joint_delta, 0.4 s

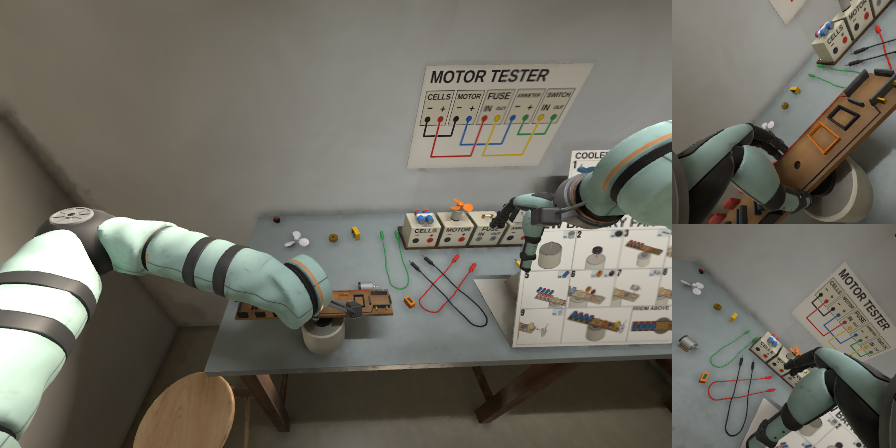R joints 60 77 -26 127 108 -113 95, 451 -255 1116, 0 0 -100, 100 1 0, 81, tips 13 -10 103, 18 89 104, 3 90 105. L joints 85 46 -80 129 85 -116 147, 418 74 958, 0 1 -100, -99 -12 0, 52, tips 12 -7 105, 18 -71 106, 3 -72 106. Torso joints 260. Base. Camera 139 6 1397, 77 7 -64, 8 -100 -1

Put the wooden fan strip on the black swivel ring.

Rt500500500i500500500m500500500 L495497498496492502498485t502472495i499519497m500509498
